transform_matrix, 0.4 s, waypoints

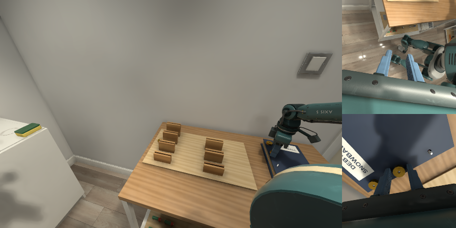R 260 -665 836, -1 0 -100, -36 93 0, 34. L 399 208 1132, -6 -56 -83, -91 -32 27, 32. Base. Head -28 30. Camera 109 -43 1282, 76 -41 -50, -48 -88 0
right matrix: -0.933 -0.361 -0.006 0.260 -0.361 0.933 -0.003 -0.665 0.007 0.000 -1.000 0.836; gripper: 0.034
left matrix: 0.416 -0.908 -0.055 0.399 -0.766 -0.317 -0.558 0.208 0.489 0.275 -0.828 1.132; gripper: 0.032
base: 0.000 0.000 0.000
head: -0.497 0.520

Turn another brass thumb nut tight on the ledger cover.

right matrix: -0.427 -0.904 -0.002 0.260 -0.904 0.427 -0.007 -0.665 0.007 -0.001 -1.000 0.836
